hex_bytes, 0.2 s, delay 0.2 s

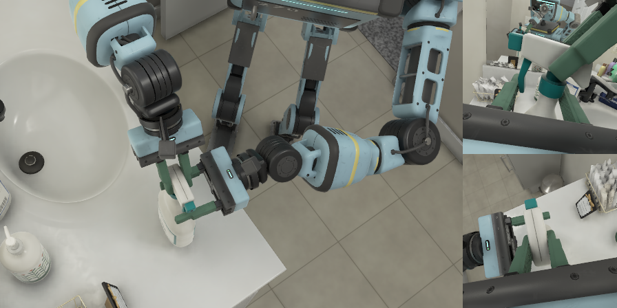R 6 976 358, 22 85 -48, -91 0 -42, 24. L 1 1022 340, -91 0 -42, -42 1 91, 58. Camera 1262, 9 92 39, 100 -10 0

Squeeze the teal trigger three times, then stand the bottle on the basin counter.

800800800800800800FE37FF8077FF80080080052D
